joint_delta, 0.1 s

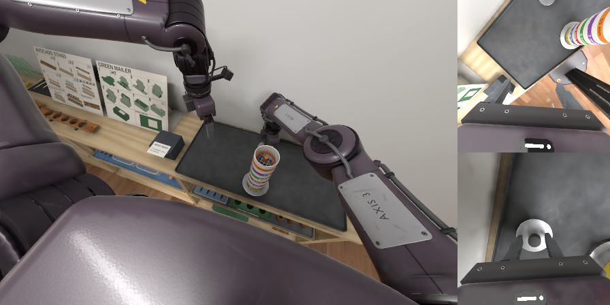R joints 80 -18 -137 22 -60 35 29, 607 1 33, 0 0 -100, -91 -42 0, 46. L joints 138 47 -128 118 -75 27 109, 427 223 293, 0 0 -100, -71 -71 0, 95. Torso joints 774. Base. Camera 122 26 671, 50 19 -85, 35 -94 0

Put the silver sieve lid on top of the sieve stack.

R501502502503499497499500 B500500500
